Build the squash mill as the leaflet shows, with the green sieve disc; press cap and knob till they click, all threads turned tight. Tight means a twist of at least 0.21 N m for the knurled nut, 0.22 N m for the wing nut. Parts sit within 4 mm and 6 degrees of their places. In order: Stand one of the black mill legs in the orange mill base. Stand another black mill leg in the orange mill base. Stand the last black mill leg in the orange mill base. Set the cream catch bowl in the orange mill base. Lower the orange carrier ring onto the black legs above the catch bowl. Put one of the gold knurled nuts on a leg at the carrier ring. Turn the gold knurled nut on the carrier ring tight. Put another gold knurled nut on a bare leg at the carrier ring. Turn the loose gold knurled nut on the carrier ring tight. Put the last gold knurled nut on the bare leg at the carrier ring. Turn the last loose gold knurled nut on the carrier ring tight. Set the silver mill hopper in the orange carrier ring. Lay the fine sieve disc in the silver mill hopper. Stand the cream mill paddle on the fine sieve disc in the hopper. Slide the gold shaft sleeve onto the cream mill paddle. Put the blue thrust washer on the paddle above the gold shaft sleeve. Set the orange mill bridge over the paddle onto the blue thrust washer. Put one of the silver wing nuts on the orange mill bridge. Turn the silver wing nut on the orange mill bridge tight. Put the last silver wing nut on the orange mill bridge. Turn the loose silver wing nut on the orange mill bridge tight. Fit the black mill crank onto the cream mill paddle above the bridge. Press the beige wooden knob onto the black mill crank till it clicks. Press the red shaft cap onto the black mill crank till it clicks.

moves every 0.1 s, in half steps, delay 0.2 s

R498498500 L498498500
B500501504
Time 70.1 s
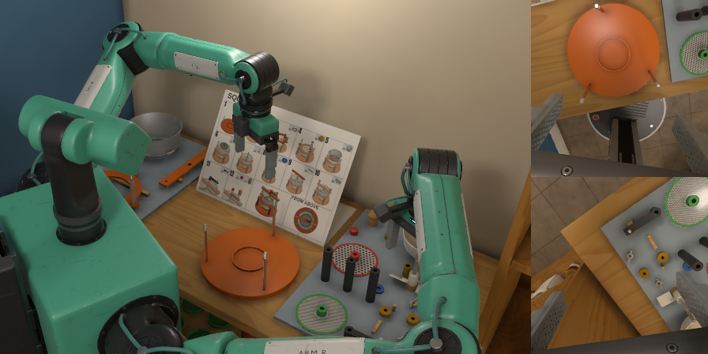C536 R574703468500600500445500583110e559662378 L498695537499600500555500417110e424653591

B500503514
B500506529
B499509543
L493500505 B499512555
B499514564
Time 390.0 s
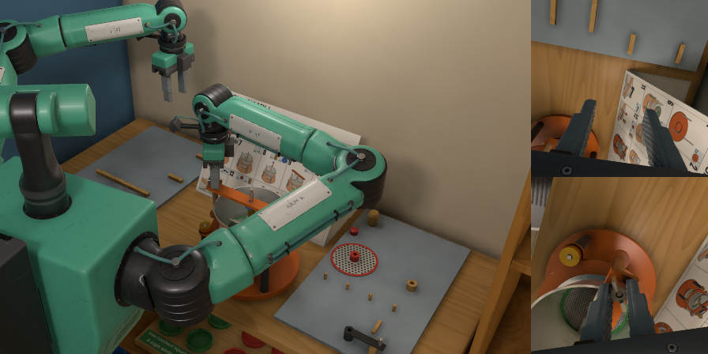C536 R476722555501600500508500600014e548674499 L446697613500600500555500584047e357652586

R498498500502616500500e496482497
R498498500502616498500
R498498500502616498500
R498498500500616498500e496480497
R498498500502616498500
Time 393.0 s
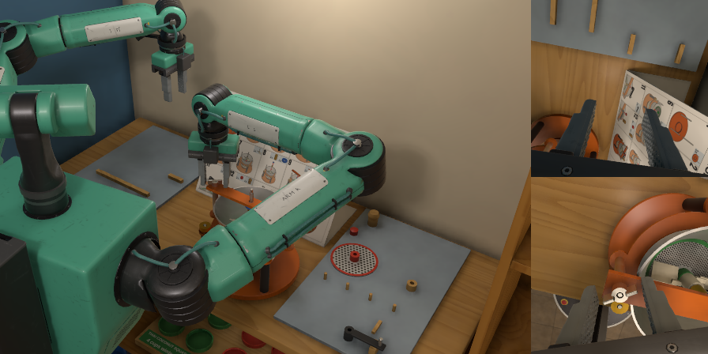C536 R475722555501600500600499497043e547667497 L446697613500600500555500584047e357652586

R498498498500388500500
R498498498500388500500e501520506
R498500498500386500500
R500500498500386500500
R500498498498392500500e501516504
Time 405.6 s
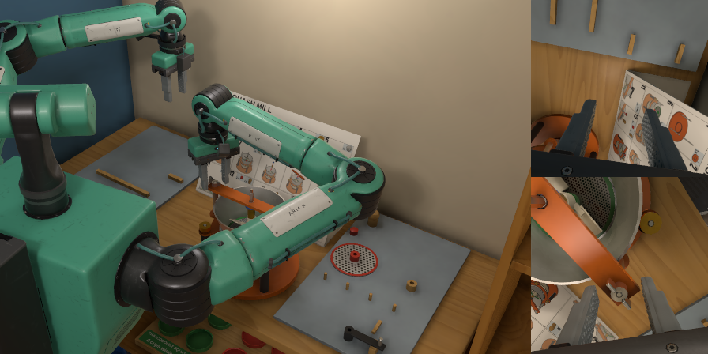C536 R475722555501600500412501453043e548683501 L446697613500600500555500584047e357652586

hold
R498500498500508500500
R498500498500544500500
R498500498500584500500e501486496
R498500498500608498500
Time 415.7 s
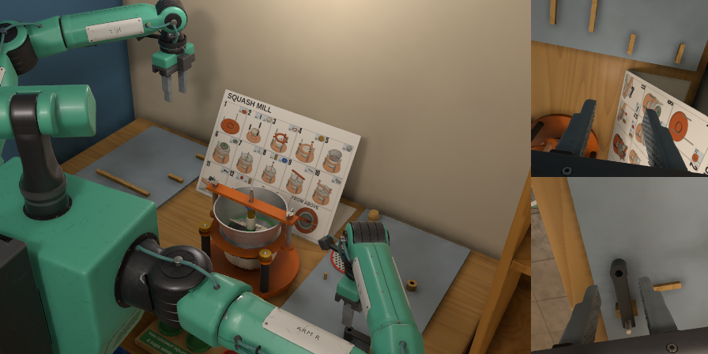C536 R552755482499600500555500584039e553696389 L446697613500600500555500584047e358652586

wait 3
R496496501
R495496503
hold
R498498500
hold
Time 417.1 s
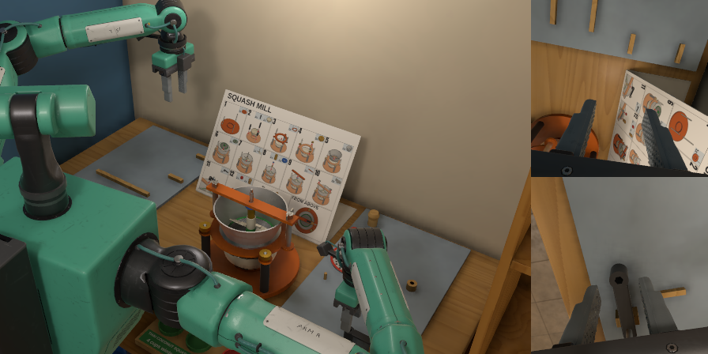C536 R552759482499600501555500584039e553696389 L446697613500600500555500584047e358652586

R496528497
R496520497
R496514499
R498506500
hold
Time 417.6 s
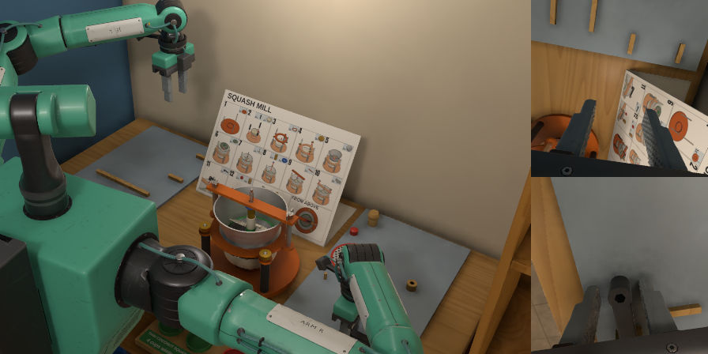C536 R552769482499600501555500584039e554695390 L446697613500600500555500584047e358652586

R498498500
R498498500500500498461
hold
R496498499500500500500
hold
hold
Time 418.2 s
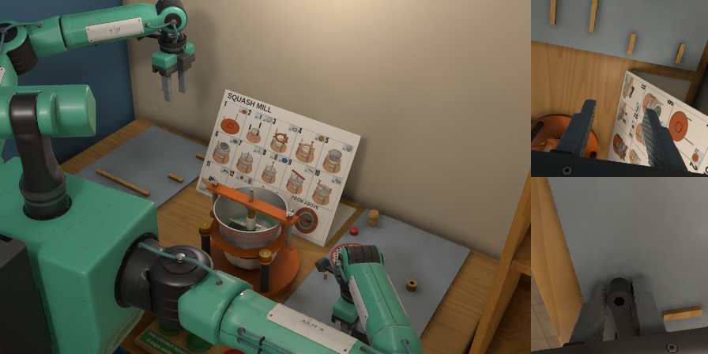C536 R552769482500600501555499583021e554695391 L446697613500600500555500584047e358652586

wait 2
R496476501
R493452505
R480428519
R465416536
R452412550
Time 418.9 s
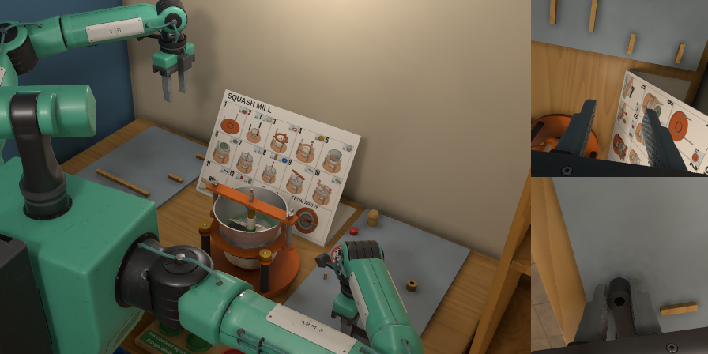C536 R551763483500600501555500583021e554695391 L446697613500600500555500584047e358652586

R447416555
R444416556
R444416556
R444414556e529474593
R444416556e524464596
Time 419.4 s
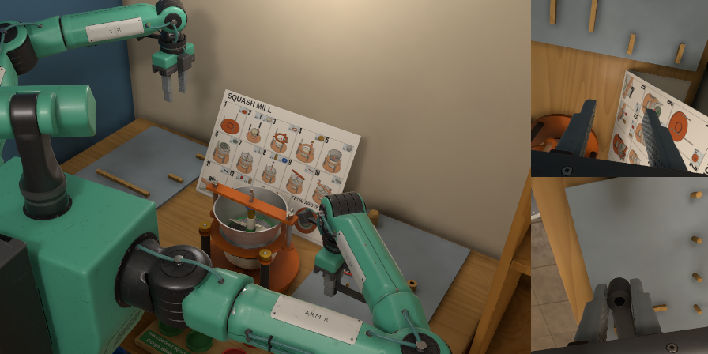C536 R539741496500600501555500583021e562692408 L446697613500600500555500584047e358652586

R444416558
R442418558
R439420562500498500500
R439428564
R434432567
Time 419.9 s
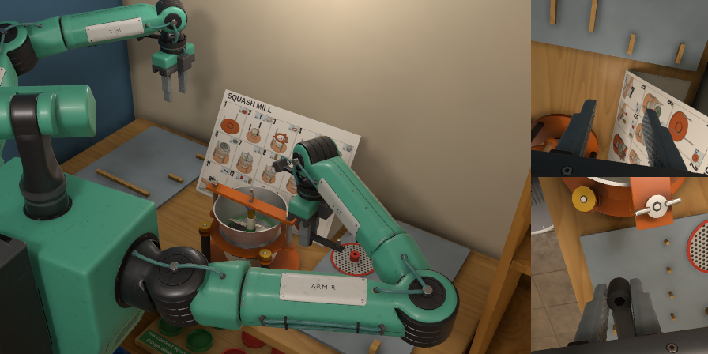C536 R525720511500600501555500584021e567682433 L446697613500600500555500584047e358652586

R431440570500500500500e487450611
R431446570e477446610
R432452568
R440466560
R452482548
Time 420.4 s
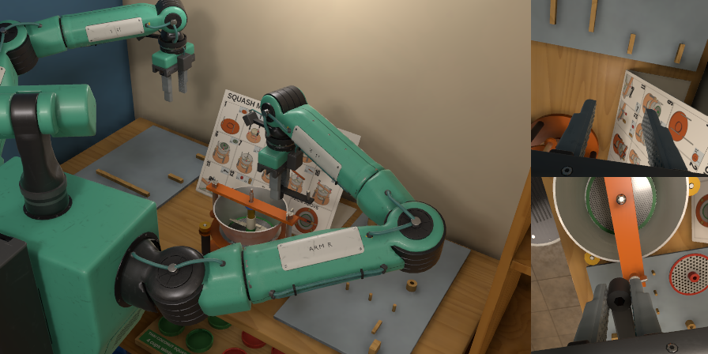C536 R509704530500600500555500584021e563669461 L446697613500600500555500584047e358652586

R472506527
R488518512
R496516501
hold
hold
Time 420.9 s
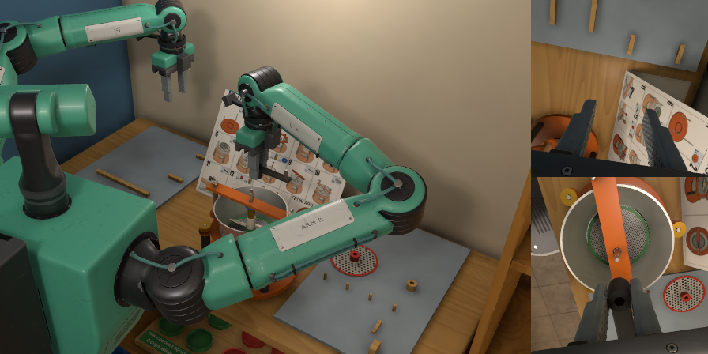C536 R501703539500600500555500584021e560667470 L446697613500600500555500584047e358652586

hold
hold
hold
R499500496
hold
hold
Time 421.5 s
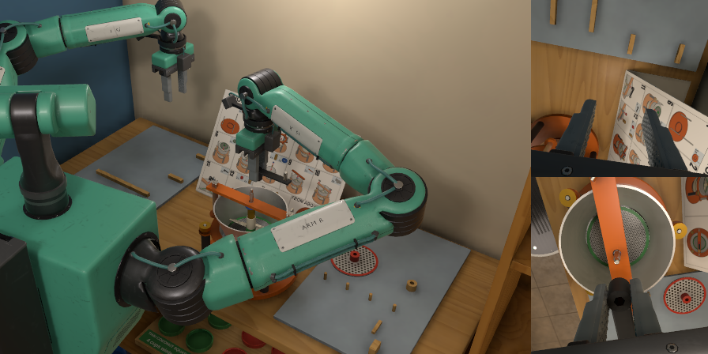C536 R500704539500600500554500584021e561667470 L446697613500600500555500584047e357652586

hold
R489512504500498500500
R482526509
R480534510498498498500
R486530508
R492524500
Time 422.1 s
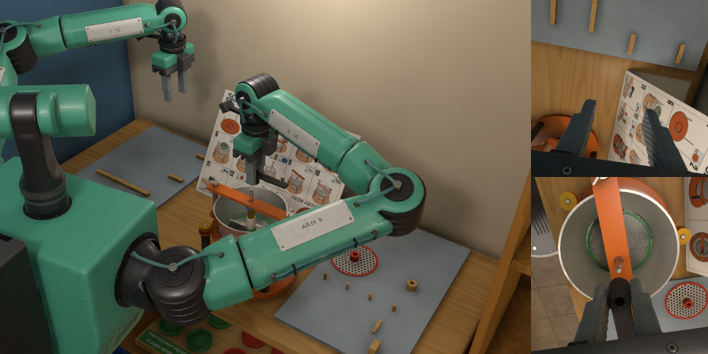C536 R498709540500600500553500585021e560669473 L446697613500600500555500584047e358652586

R496516497
R498510498e502502498
R498510498
R498510498
R498510500
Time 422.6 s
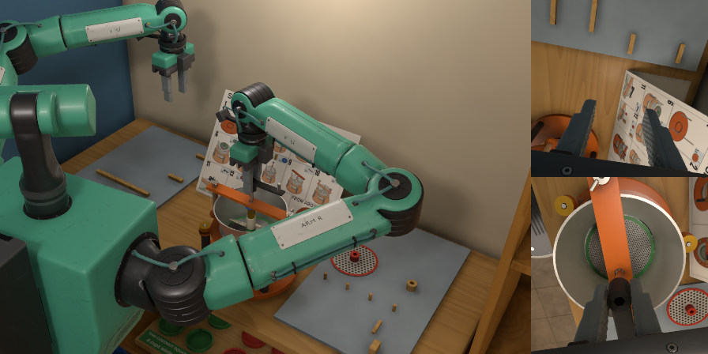C536 R497713541501600500553500585021e560670474 L446697613500600500555500584047e358652586

R498512500
R498512498
R498508498
hold
hold
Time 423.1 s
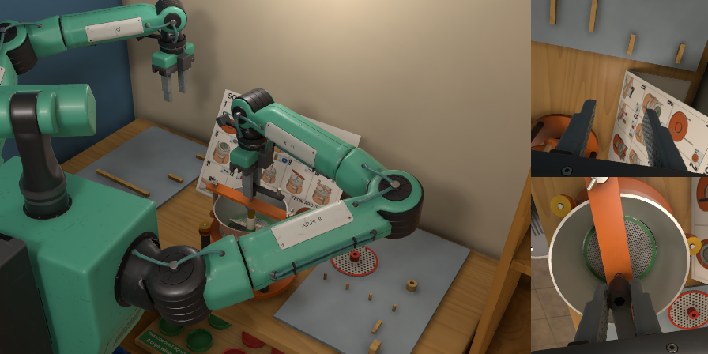C536 R497717541501600500553500585021e560672474 L446697613500600500555500584047e358652586

hold
R498502498
R498508498
R498512498
R498512498
R498510498
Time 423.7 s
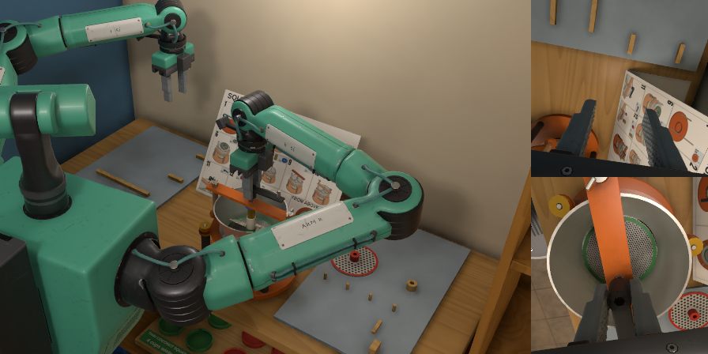C536 R497719541501600500553500585021e561673474 L446697613500600500555500584047e358652586

R498510500502500500500
R498510500
R498510498
R498506498
hold
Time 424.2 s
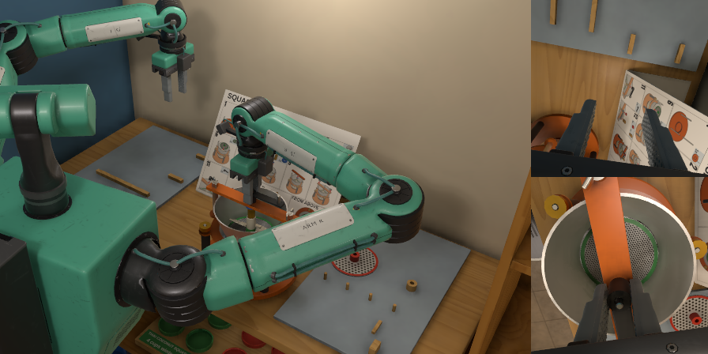C536 R497722541501600500553499585021e561674474 L446697613500600500555500584047e358652586

hold
R498498500
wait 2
R498498498
R498498498500500500517
hold
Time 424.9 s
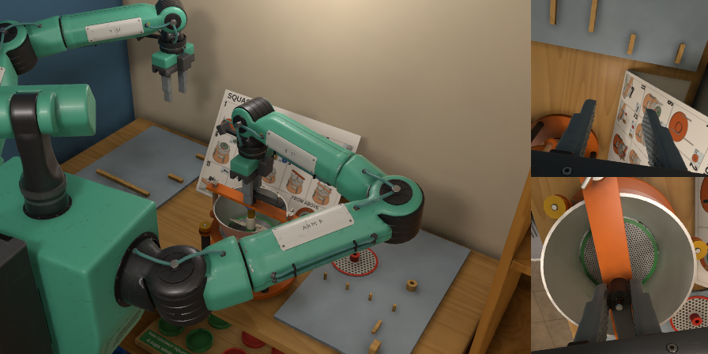C536 R497722541501600500553499585021e561674474 L446697613500600500555500584047e358652586

hold
hold
hold
R498484498
R500464500
R507446503500496500500
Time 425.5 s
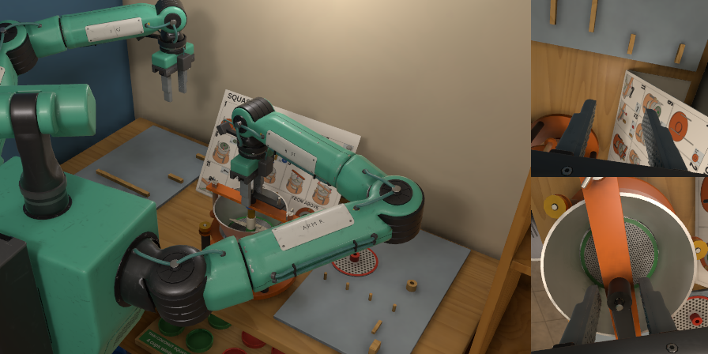C536 R498722541500600500553500585038e561674474 L446697613500600500555500584047e358652586

R519440508500490500510
R526450511500486500500
R528472514500482500500
R535486517500476500500
R546492523500470500500
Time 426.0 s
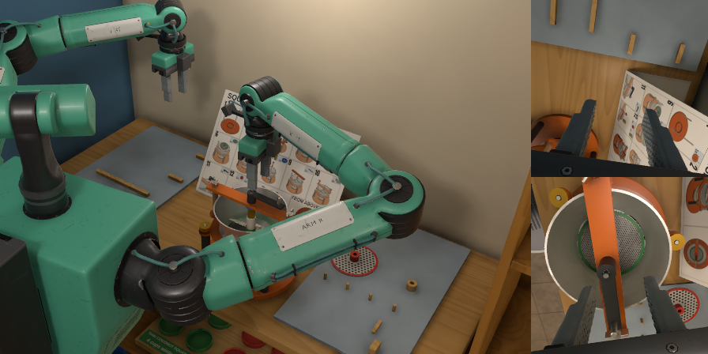C536 R502709543500600500547500588048e561671473 L446697613500600500555500584047e358652586

R567492531500468500500e503506494
R584490539500470498500
R592488542500470498500
R589490544500468500500
R587490543502464500500
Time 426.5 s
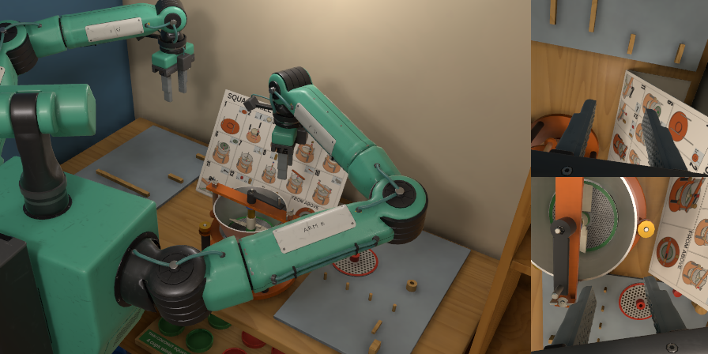C536 R519707551500600500522500597048e562672471 L446697613500600500555500584047e358652586

R587490543502462498500
R588490541502462498500
R586490541500462498500
R586490541500462498500
R583490543500464498500e485494538
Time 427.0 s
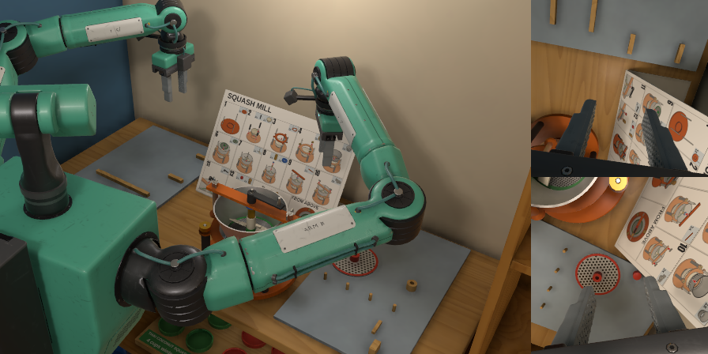C536 R542705562499600500490500600048e561675473 L446697613500600500555500584047e357652586

R582490540500468498500e482492541
R576492537500472498500e479492545
R559494530502474498500e481492537
R544494523502474498500e483496535
R531496516500478498500e484500530
